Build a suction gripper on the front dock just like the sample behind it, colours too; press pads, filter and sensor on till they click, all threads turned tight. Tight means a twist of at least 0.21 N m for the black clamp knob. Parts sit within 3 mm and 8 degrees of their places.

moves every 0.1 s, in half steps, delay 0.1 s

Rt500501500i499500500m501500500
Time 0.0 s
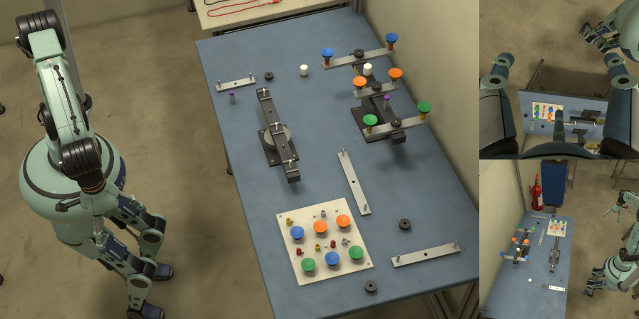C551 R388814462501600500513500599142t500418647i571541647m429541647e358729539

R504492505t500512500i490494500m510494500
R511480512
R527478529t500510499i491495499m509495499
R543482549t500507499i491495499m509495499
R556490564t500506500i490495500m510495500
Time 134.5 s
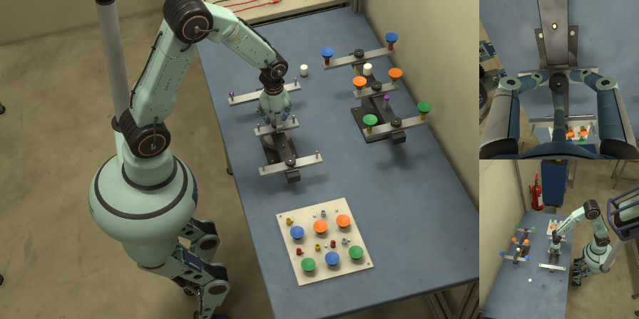C551 R493867581500600501596500474040t500472647i524514647m475515647e444738556

R500502500498392499500
R500500500500390500500
R500500500500390500500
R500500500500392500500
R500500500498390499500
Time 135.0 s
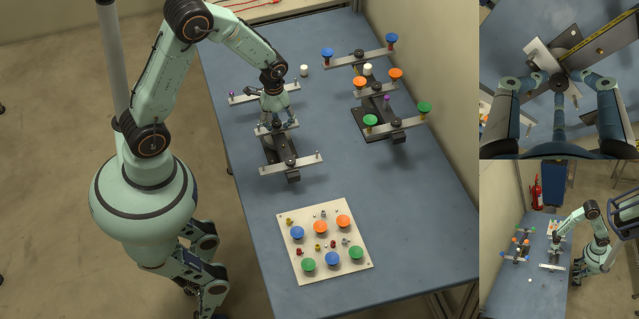C551 R493868581500600501572499569040t500472647i524514647m475515647e445738556

R500500500498390499500
R500500500500390500500
R500500500500392500500
R500500500498392499500
R500500500498392499500
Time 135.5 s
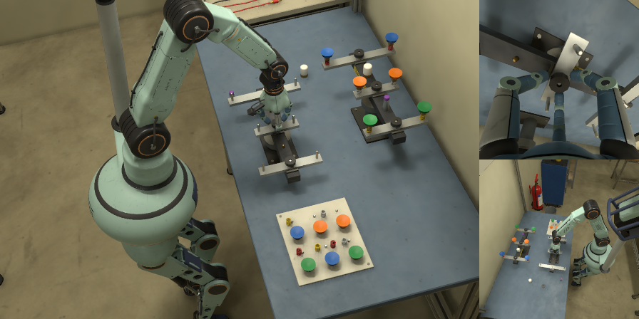C551 R493868581500600501478499598040t500472647i524514647m475515647e445738556

R500500500498390499500
R500500500500392500500
R500500500500392500500
R500500500498392499500
R500500500498392499500
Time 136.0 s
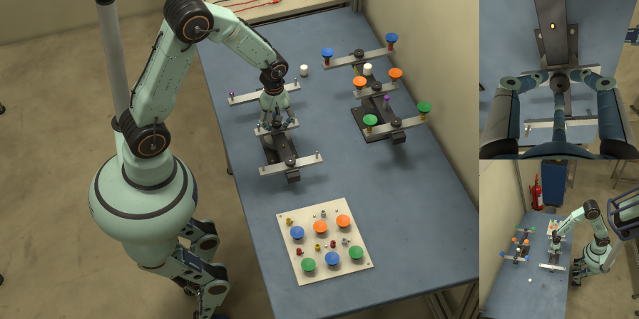C551 R493868581500600501405500531040t500472647i524514647m475515647e445738556

R500500500500400500500
R500500500500436500500
hold
R500500500500496500500
hold
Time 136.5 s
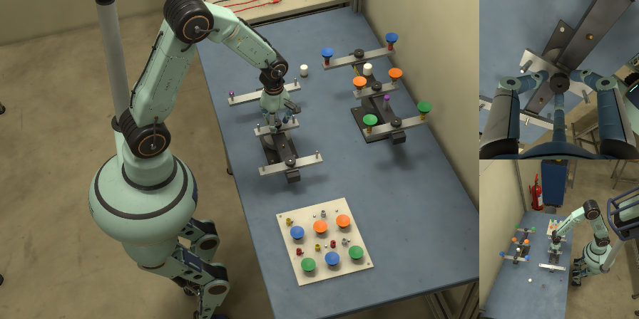C551 R493868581500600500404500473040t500472647i524514647m475515647e445738556

hold
Rt500505500i495497500m505497500
hold
Rt500505500i495497500m505497500
Rt500505500i495497500m505497500
Rt500505500i499499500m505497500
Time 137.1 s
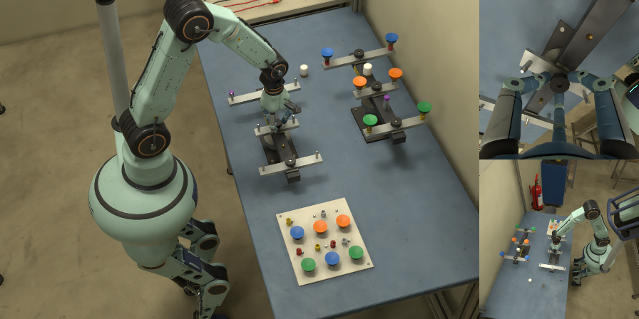C551 R493868581500600501404500473031t500477647i520512647m480512647e445738556

Rt500504498i495497497m506496497
Rt500511494i484491491m516491491
Rt500515492i479488488m521488487
R500500500500508500500m520489489
R500498500500544500500m519489489
R500498500500582500500
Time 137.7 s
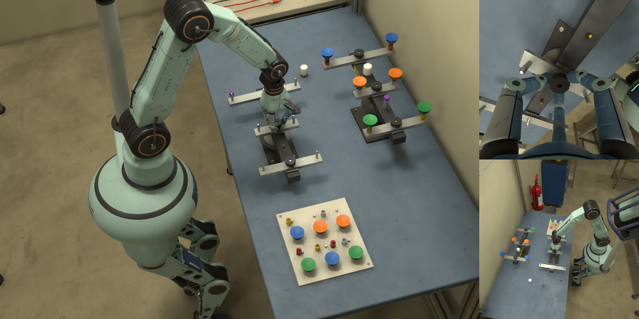C551 R493868581500600501402500479026t500480646i519511646m482511647e445738556

R500498500500600500500i480490490
R500498500500602500500t500516492i477488487m521487487
R500498500500602500500t500518491i475487485m524486485
R500498500502602501500t500520489i472486483m526485483
R500498500502604501500
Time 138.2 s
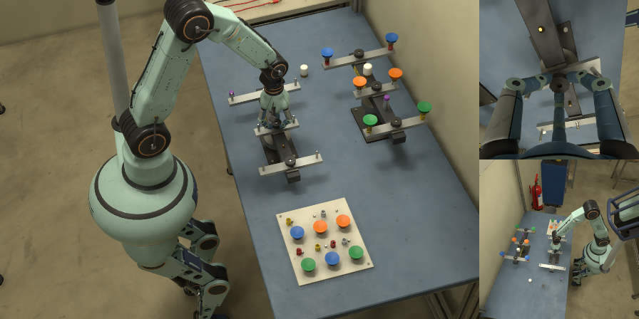C551 R493868581500600500425500566026t500480646i519510646m482510646e445738556

R500498500500604500500t500520490
R499498502500604500500
R499498502500604500500
R500498500500602500500
R502498501500602500500
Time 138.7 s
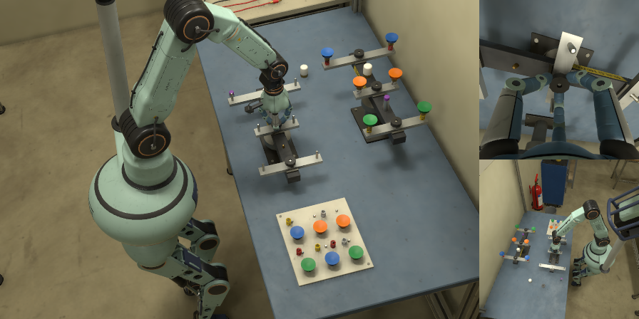C551 R493868581500600500513500599026t500480646i519510646m482510646e445738556

R502498501502604501500
R502498501503604499500
R502498501501604498500
R502498501500602500500
R502498501500602500500
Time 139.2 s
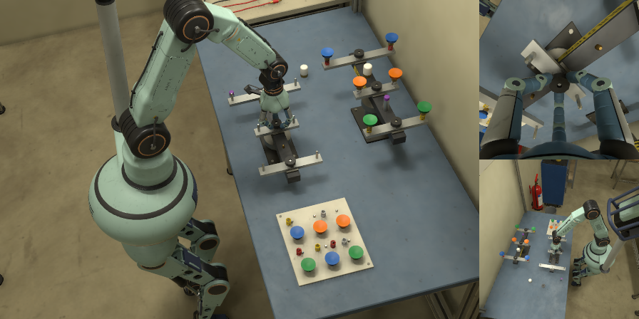C551 R493868581500600500590499545026t500480646i519510646m482510646e445738556

R502498501500604500500
R502498501503602499500i472488484
R502498501503604499500
R502498501500604500500
R503498499500604500500
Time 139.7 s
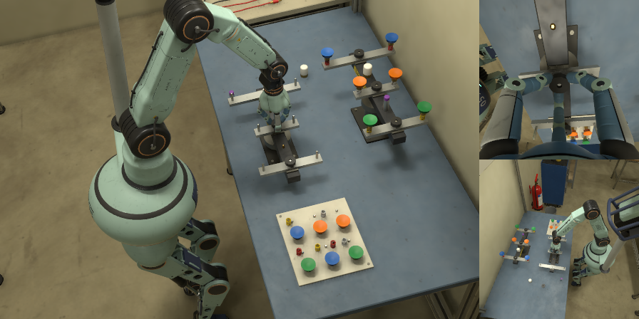C551 R493868581500600501587500451026t500480646i518511646m482510646e445738556

R501498498500604500500
R501498498500604500500
R500498500500602500500i473486484m528487483
R500498500501602498500
R501498498501604498500
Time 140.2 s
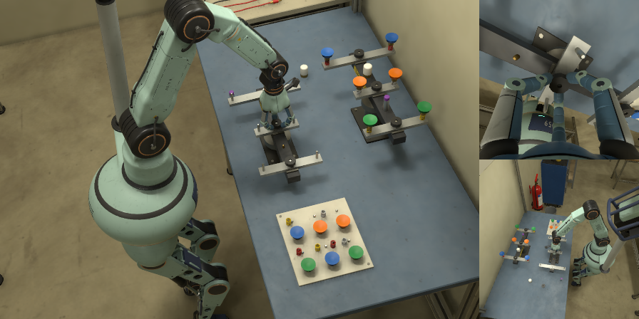C551 R493868581500600500509500400026t500480646i519511646m482510646e445738556

R501498498502604501500
R501498498502604501500
R500498500500596500500
R500498500500558500500
R500498500500522500500
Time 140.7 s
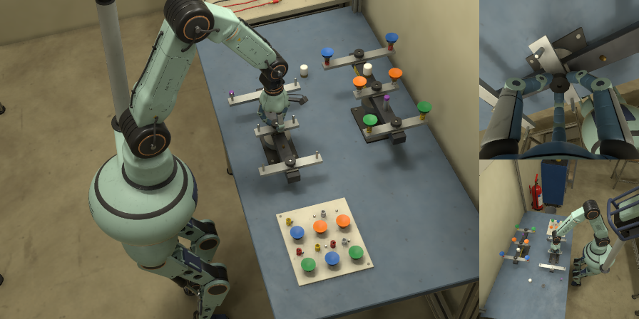C551 R493868581500600501427501432026t500480646i519510646m482511646e445738556

Rt500517491i475489486m524488485
Rt500513494i479492490m520490489
hold
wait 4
R498496499500498500500t500507497i489495495m511495495
R498496499500496500500t500501500i499500500m501500500
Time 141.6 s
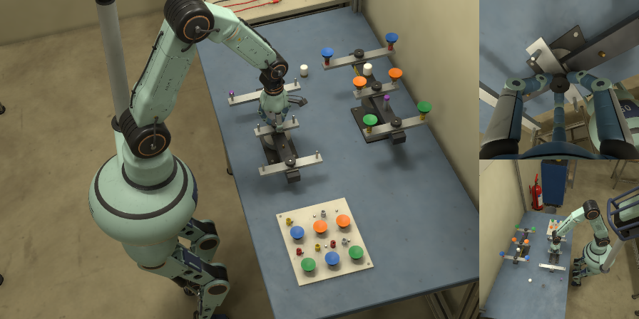C551 R493868581500600501424501435026t500480646i519511647m482511647e445738556

R498498499500490500500t500498500i502501500m498501500
R498498499500478500500t500496500i503502500m497502500
R498498499500448500500t500495499i504502499m495503499
R500500500500418500500t500494500
R500500500500404500500t500497500m497502500
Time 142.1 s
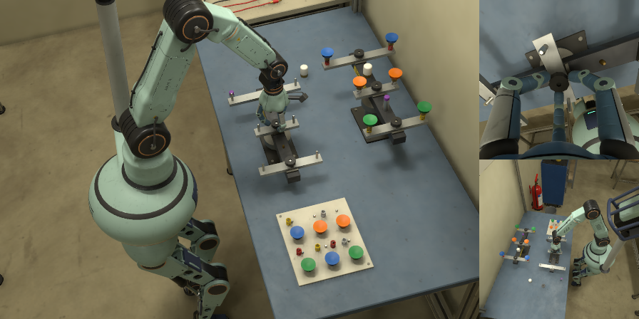C551 R492868581500600501446501416036t500474646i522513646m477513647e444738556

R500500500500402500500m499501500
R500500500498404499500
R500500500498402499500
R500500500500402500500
R500500500500402500500
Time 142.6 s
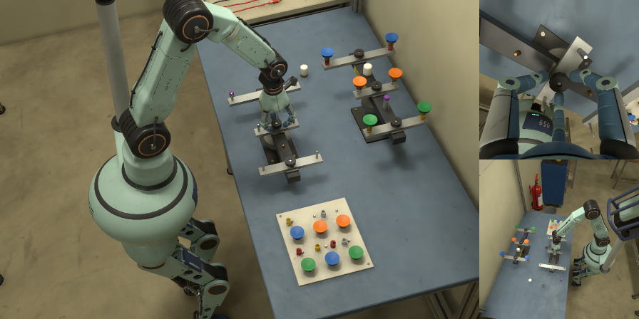C551 R492868581501600500535500406040t500472646i524514646m476514646e444738556

R501500498500402500500
R500500500500402500500
R500500500500400500500
R500500500500400500500
R500500500498402499500
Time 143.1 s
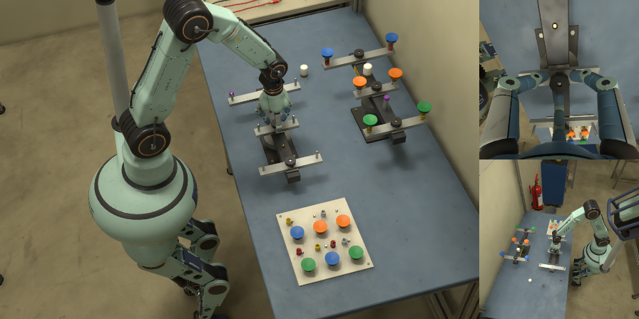C551 R493868581500600501596500471040t500472646i524514646m476514646e444738556

R502500501498402499500
R500500500500404500500
R500500500499400502500
R500500500498400499500
R500500500500410500500
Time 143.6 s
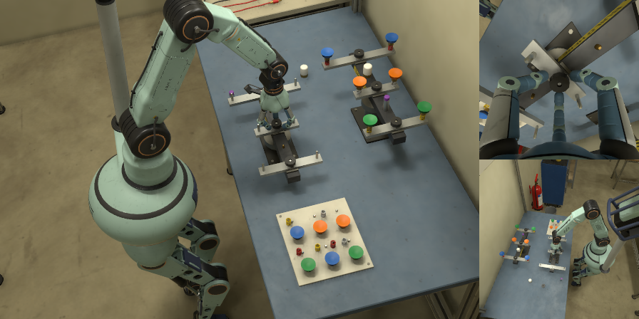C551 R493868581500600500580500560040t500472646i524514646m476514646e445738556

R500500500500444500500
hold
R500500500500496500500
hold
hold
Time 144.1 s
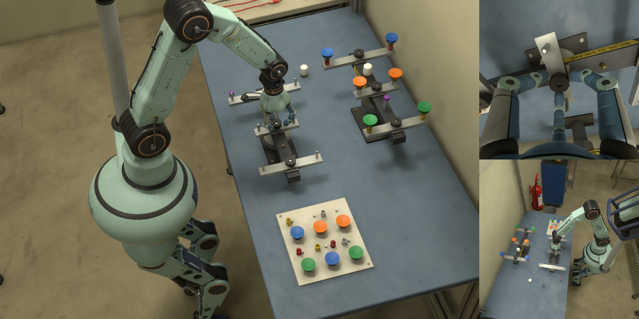C551 R493868581500600501555499584040t500472646i524514646m476514646e445738556

hold
hold
hold
R500502500
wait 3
Rt500504500i497498500m504498500
hold
Rt500504500i497498500m504498500
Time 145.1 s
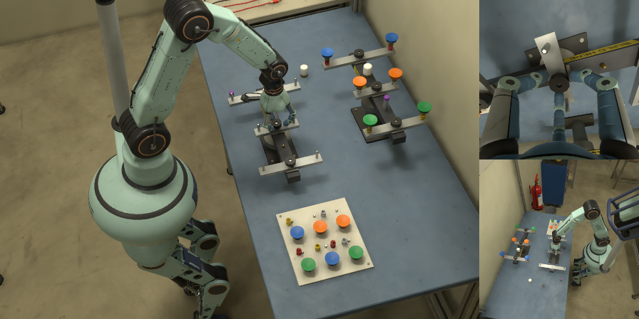C551 R493868581500600501555499584039t500473646i524514646m476514646e445738556

Rt500504500i497498500m504498500
Rt500504500i497498500m504498500
Rt500499500i497498500m504497500
Rt500501500i499500500m501499500
Rt500509497i490494496m511493495
Rt500517492i481489489m520488488
Rt500522489i474485484m527485483
R500500500500522500500
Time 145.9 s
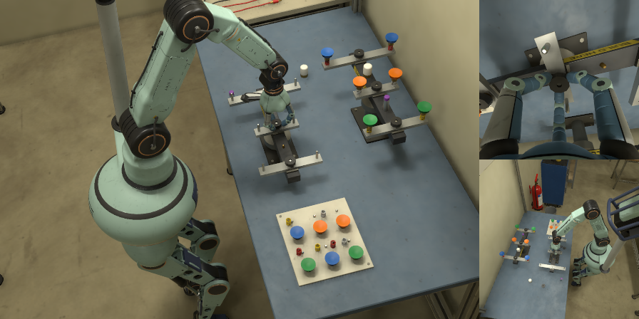C551 R493868581500600501555499584027t500479646i519511646m481511647e445738556

R500498500500560500500t500520490i476486485m525484484
R500498500500586500500t500517491i479489487m521485486
R500498500500596500500t500515493i481491490m518487489
R500498500500596500500t500517492i479489488m520485487
R500500500502596501500t500519491i477488486m523484485
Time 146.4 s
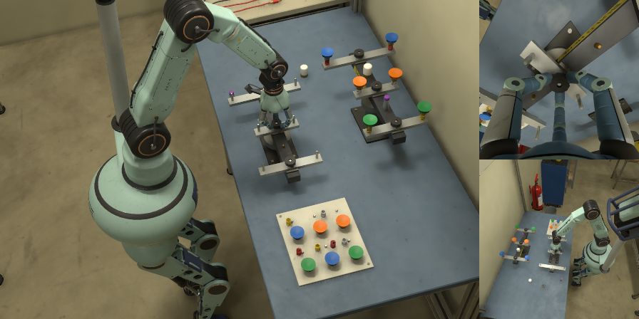C551 R493868581500600500591500541026t500479646i519510646m482512646e445738556

R500500500502596501500t500520490i475487485m524483484
R500498500500598500500
R500498500500596500500
R500500500500596500500
R500500500500584500500
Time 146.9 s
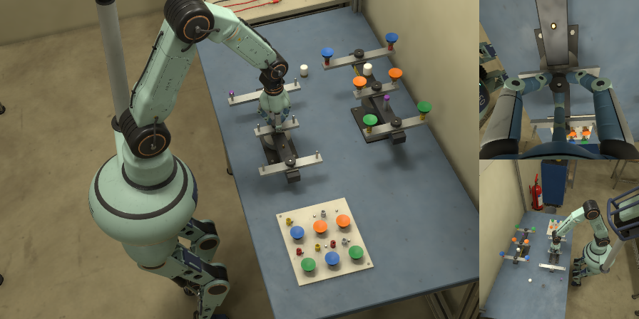C551 R493868581500600500588500453026t500479646i518510646m482511646e445738556

R500498500501564498500
R500498500501548498500
R500498500500542500500
R500498500500542500500
R500500500500542500500
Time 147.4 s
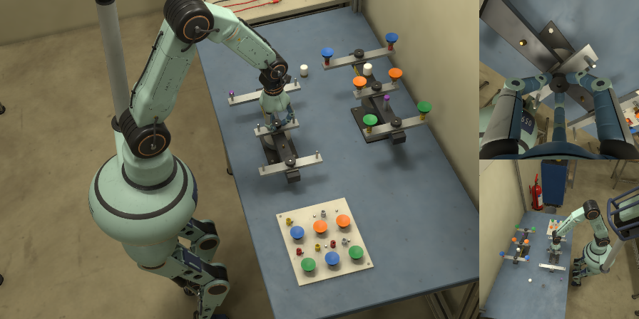C551 R493868581500600500547500412026t500479646i518510646m482511646e445738556

R500498500500544500500
R500498500500542500500
R500500500500542500500i475488485m523482484
R500498500500542500500
R500498500500542500500
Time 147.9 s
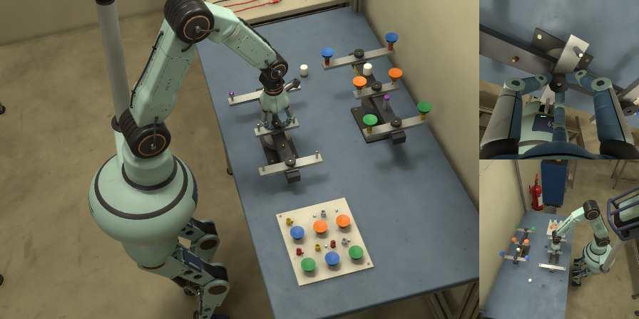C551 R493868581500600500509500400026t500479646i519509646m483512646e445738556

R500500500500544500500
R500498500501538498500
R501498498501526498500i474491485m522480484
R501498498500516500500
R502498501500514500500i473492485m521479484
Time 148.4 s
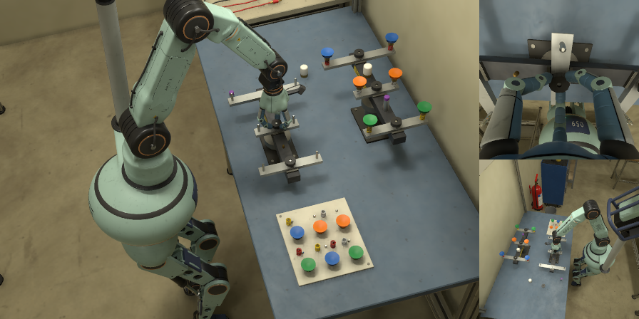C551 R492868581501600500475501403026t500479646i520508646m484512646e445738556

R503498499500516500500
R501498498500516500500
R500500500500498500500i472493485m520478484
hold
hold
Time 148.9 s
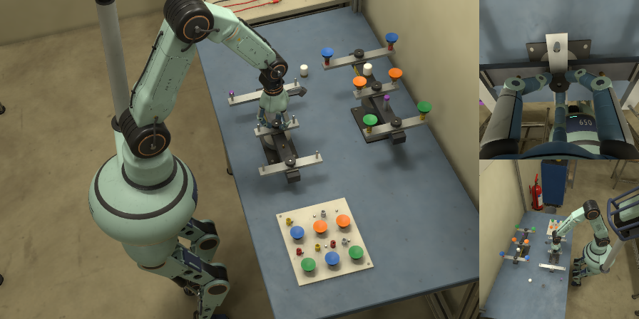C551 R493868581500600500467500406026t500479646i520508646m483512646e445738556

Ri472494485m521478484
hold
Rt500516492i477493488m519484487
Rt500506497i491498496m507493496
Rt500499500i501500500m499500500
Rt500497500i502502500m497501500
Rt500496500i503503500m496502500
Rt500488500i509508500m489505500
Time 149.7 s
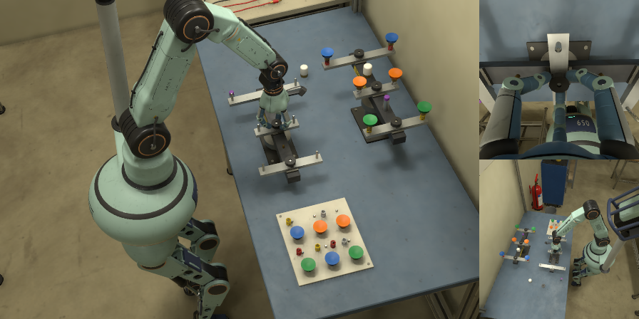C551 R493868581500600500468501405031t500477646i522509646m481514646e445738556

Rt500490500m489504500
Ri506505500m492502500
Rt500498500
Ri500501501m495501501
Rm495502501
Rm494502501
hold
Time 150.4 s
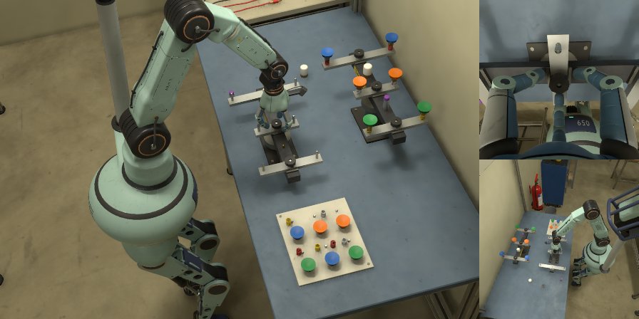C551 R493868581500600500468501405050t500466646i530517647m473516646e445738556

Rm494503501
R497496501m493503501
R496480502500498500500
R497464508500494500500
R497462538500484500500m497502501
R496470576500472500500m502500500
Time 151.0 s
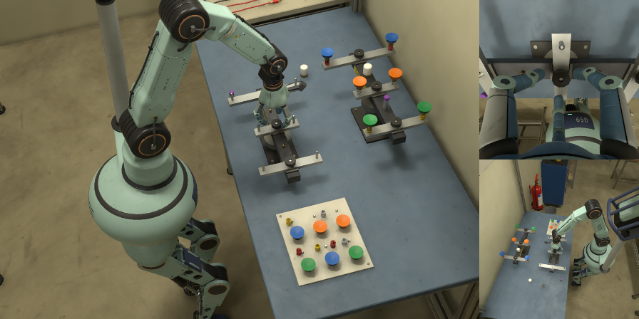C551 R492863583500600501471501404054t500466646i529517647m467518647e442737555

R496484607500462500500m504499500
R493496622500458500500
R493500626500456500500
R493502626502456501500
R493504626502456501500
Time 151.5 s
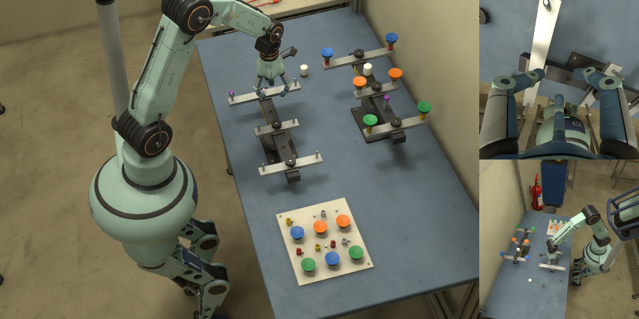C551 R491860613500600500508500400052t500466646i529517647m470517647e443740566

R493508629502456501500
R494514624502458501500
R494522624503456499500
R494536620503456499500
R494550610503458499500
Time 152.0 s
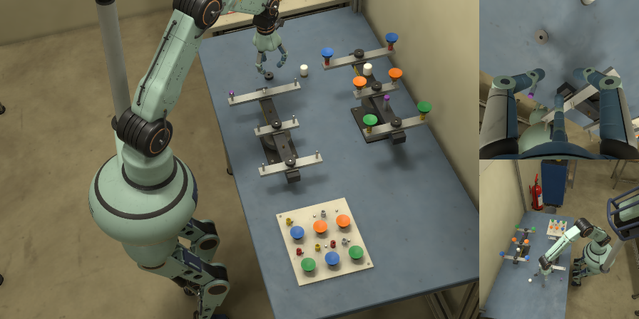C551 R489863647500600500548500412052t500466646i529517647m470517647e447753586

R495564578503462499500
R498570544503470499500
R501556517503482499500
R501534506
R500516500500498500500
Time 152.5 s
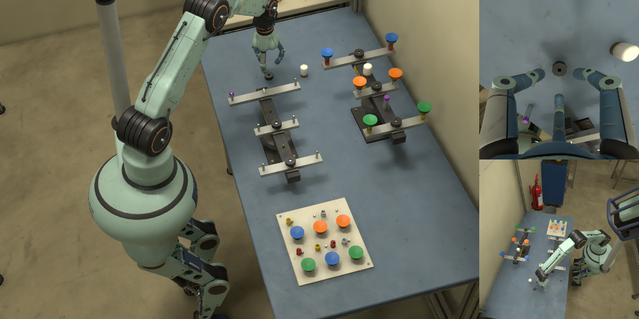C551 R488879662500600500569500428052t500466646i529517647m470517647e450769600

hold
R501500498
hold
hold
hold
R500512500500496500500
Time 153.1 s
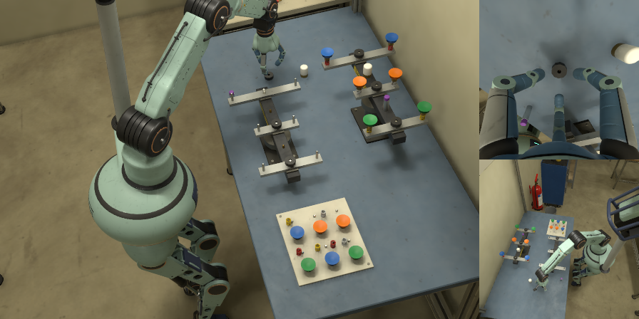C551 R488880662500600500570500428052t500466646i529517647m470517647e451770601

R500524500501490498500
R500536500501490498500
R500542500500492500500
R500538500
R500528500
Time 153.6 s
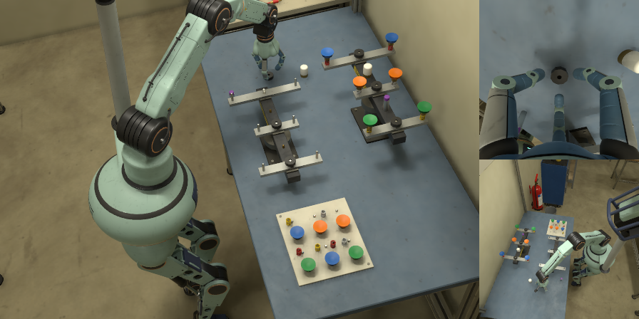C551 R488887662500600500574500433052t500466646i529517647m470517647e452774602

R500518500
R500512500
hold
hold
hold
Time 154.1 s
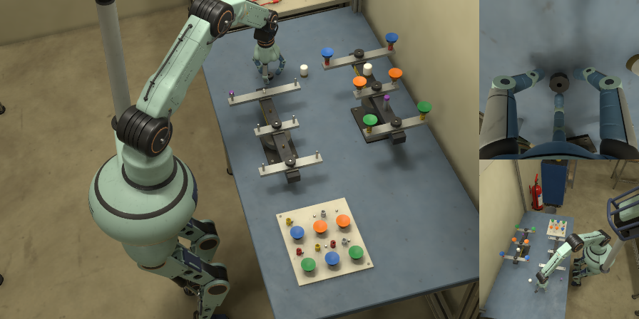C551 R488891662500600500574500433052t500466646i529517647m470517647e453776604

Rt500504501i495497500m505497500
hold
Rt500504500i495497499m505497499
Rt500506500i495497500m506497500
Rt500506500i495498500m505497500
Rt500505500i496498500m505497500
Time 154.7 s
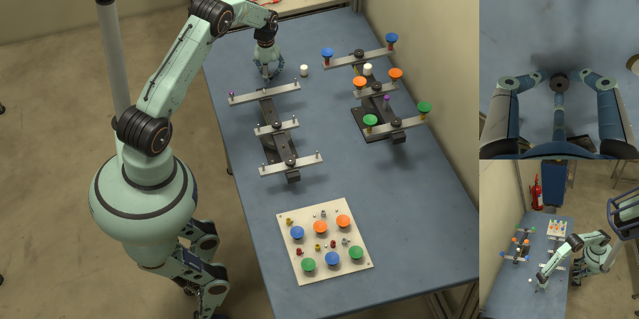C551 R488891662500600500574500433040t500471647i524513646m476514647e453776604

Rt500506500i495498500m505497500
Rt500506500i495497500m505497500
Rt500506500i499500500m501500500
Rt500505498i494496497m507496497
Rt500512494i483490491m517490491
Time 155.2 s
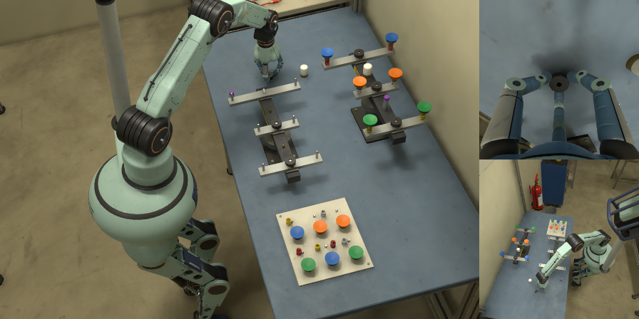C551 R488891662500600500574500433029t500478648i520512648m480511648e453776604

Rt500519489i474485484m526484483
R500494500500494500500t500521489i473485483m528484482
R500482500500484500500t500520489
R500470500500468500500t500519490
R498466499500448500500
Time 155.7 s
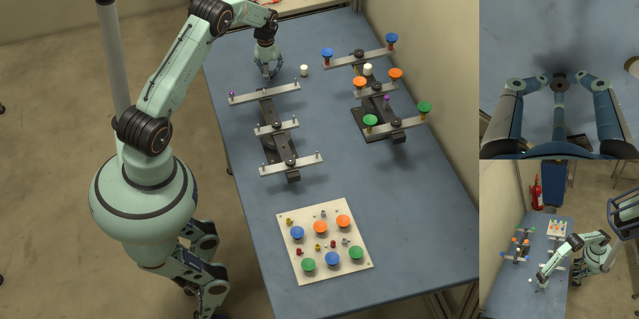C551 R488890662500600500578500438025t500480646i519511646m482510647e452775603

R499462497500432500500
R500460496500420500500
R500458493500414500500
R499458490500414500500
R499460487498414499500
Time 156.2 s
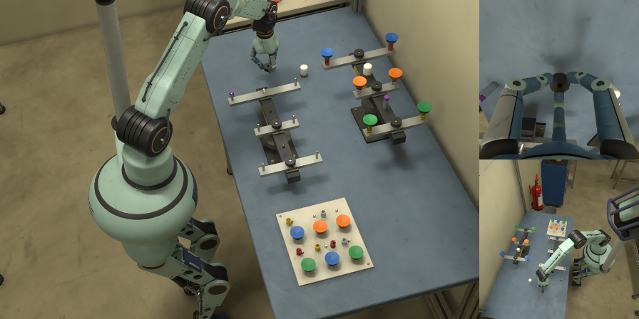C551 R488879661500600501600500498025t500481646i519511646m482511647e450769600

R500458486498412499500
R499460483499414502500
R500464478499414502500
R499466476500414500500
R497466472498412499500
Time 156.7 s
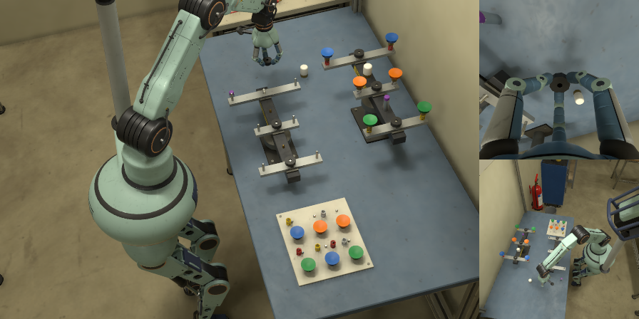C551 R488869657500600501571500571025t500481646i519511646m482511647e448761594

R496470469498412499500
R497474467500414500500
R497476465500414500500i473486483m528486482
R497478465498412499500
R496480462498412499500
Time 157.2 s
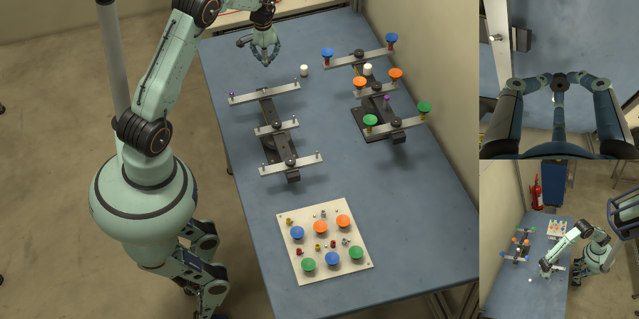C551 R487861648500600501496499600025t500481646i519511646m482511646e446753587

R496484462499414502500
R495486459499414502500
R496490457498414499500
R496492457498414499500
R495494459500412500500
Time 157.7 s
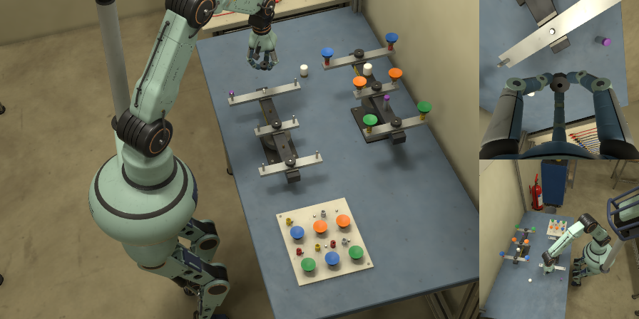C551 R486857637500600501424499565025t500481646i519511646m482511646e443746579

R495494459500412500500
R496496457498414499500
R496498457498412499500i472487483
R496502457500414500500
R497510465500420500500
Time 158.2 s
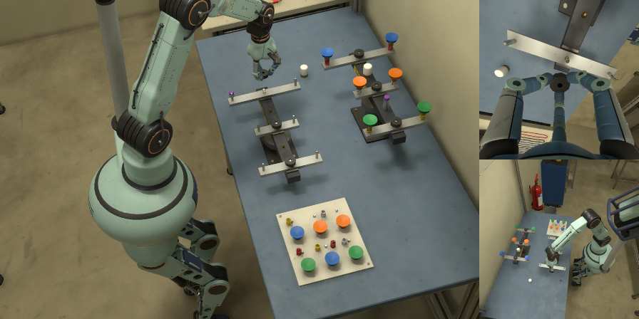C551 R485856626500600501401500489025t500481646i519511646m482511646e441741572

R497518479500432500500
R499522490498452499500
R501522498498476499500
R500516500500492500500
hold
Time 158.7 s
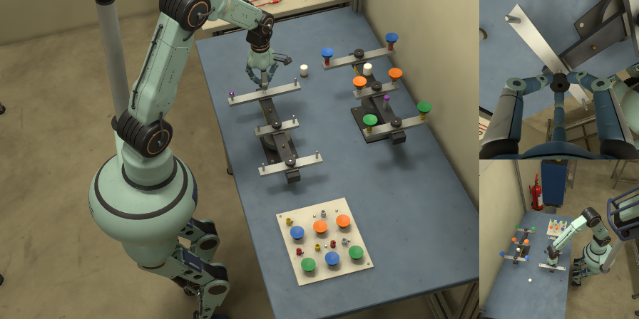C551 R484860620500600500420500440025t500481646i518511646m482511646e442741571

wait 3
R500500500
hold
hold
R500502500
R500504500
R499508502t500518491i472487482m528487482
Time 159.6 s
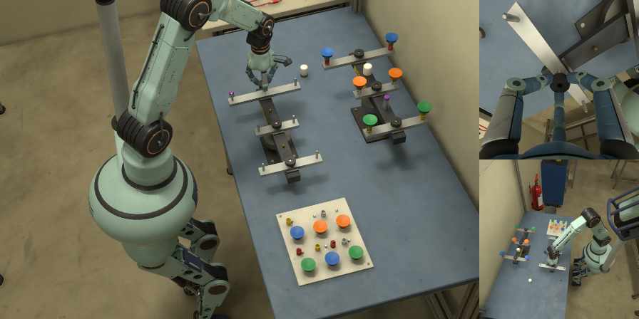C551 R484861620500600501420500440025t500481646i518511646m482511646e442742571

R499510502
R500510500
R501508498
R500508500
R500510500
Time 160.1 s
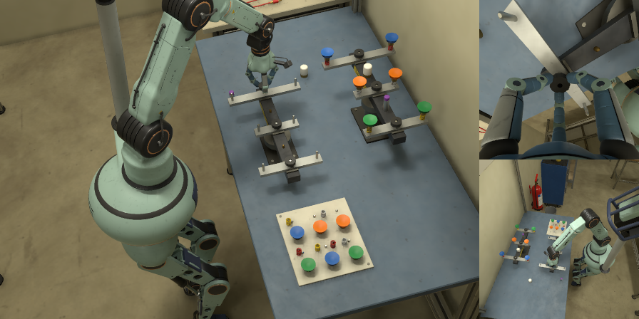C551 R484864620500600501420500440025t500481646i518511646m482511646e443743572

R500510500
R500508500
R500508500
R500510500
R500508500
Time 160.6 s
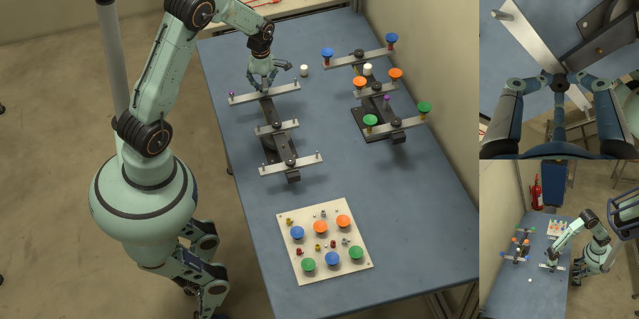C551 R484866620500600501420500440025t500481646i518511646m482511646e444744573

hold
hold
R500504500500542500500
R500504500500586500500
R500504500500602500500
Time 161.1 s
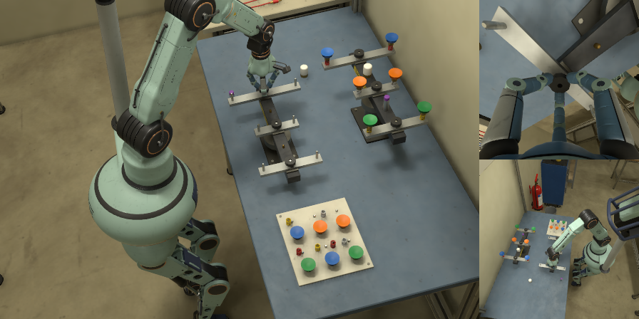C551 R484867620500600501409500458025t500481646i518511646m482511646e444744573

R498504499500604500500i472488483m528487483
R498504499500606500500
R498504499500606500500
R498504499499604502500
R498504499499604502500
